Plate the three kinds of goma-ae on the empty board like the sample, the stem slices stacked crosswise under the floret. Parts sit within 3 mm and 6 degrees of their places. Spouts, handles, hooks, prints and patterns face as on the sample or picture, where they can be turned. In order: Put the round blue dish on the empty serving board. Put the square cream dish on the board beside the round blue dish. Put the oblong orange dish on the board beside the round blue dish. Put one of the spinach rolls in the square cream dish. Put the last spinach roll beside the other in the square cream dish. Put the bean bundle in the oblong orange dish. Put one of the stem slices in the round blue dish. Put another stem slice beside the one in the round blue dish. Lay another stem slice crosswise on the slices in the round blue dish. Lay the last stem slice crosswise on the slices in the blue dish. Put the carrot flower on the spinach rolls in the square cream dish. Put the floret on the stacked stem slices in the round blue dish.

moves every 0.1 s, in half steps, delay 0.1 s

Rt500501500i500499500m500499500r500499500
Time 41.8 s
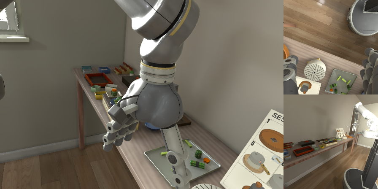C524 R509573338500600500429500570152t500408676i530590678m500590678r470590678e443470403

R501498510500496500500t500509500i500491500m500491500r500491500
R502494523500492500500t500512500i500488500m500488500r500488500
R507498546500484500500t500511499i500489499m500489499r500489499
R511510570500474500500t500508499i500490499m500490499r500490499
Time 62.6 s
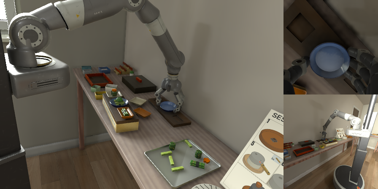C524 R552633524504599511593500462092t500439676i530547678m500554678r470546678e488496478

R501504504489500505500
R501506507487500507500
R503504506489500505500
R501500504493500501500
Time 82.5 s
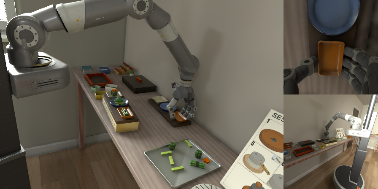C524 R563634498500600500592499539056t500459676i530538678m500538678r470538678e496501463

Rt500508499i500496500m500496500r500496500
Rt500503500i500499500m500499500r500499500
Rt500499500i500501500m500501500r500501500
Rt500498500i500502500m500502500r500502500
R500500500t500497500i500503500m500503500r500503500
Rt500496500i500504500m500504500r500504500
Rt500495500i500505500m500504500r500504500
Rt500497500
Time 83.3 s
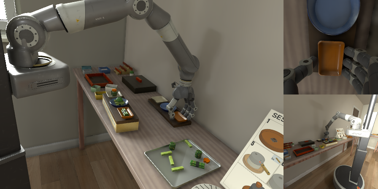C524 R563634498500600500592500539062t500456676i530541678m500541678r470541678e496501463

Rm500502500r500502500
hold
Rm500501500
R499498501
R499496501
R500490500
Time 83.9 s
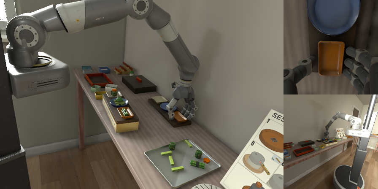C524 R563634498500600500592500539067t500453676i530544678m500544678r470544678e496501464

R500482500
R500474500e498484489
R499468499e495478489
R492472494
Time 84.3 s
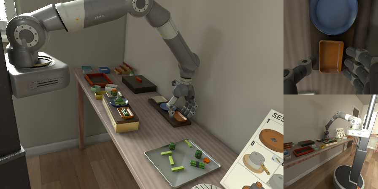C524 R563630498500600500592500539067t500453676i530544678m500544678r470544678e495499463

R479478489
R465486483
R455492479
R464498482
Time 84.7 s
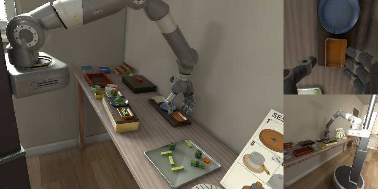C524 R559625496500600500592499539067t500453676i530544678m500544678r470544678e492491461

R478500488
R490500495
hold
hold
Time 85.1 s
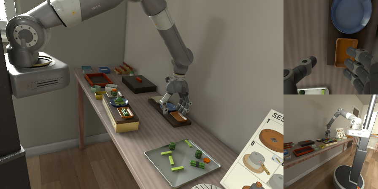C524 R553625493501600500592499539067t500453676i530544678m500544678r470544678e491487459

Rt500497501i500505501m500503501r500505501
Rt500486504i500519501m500514503r500519501
Rt500470504i500554495m500526503r500554495
Rt500459500i500564486m500538500r500564486
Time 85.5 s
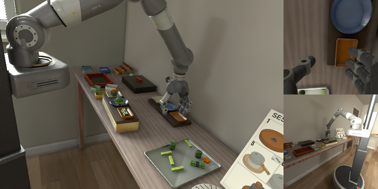C524 R553625493500600500592500539081t500447678i530555680m500552680r470555680e491487459

Rt500466497i500552484m500534497r500552484
Ri500528486r500528486
Ri500514490r500514491
Rt500495498i500511491r500511492
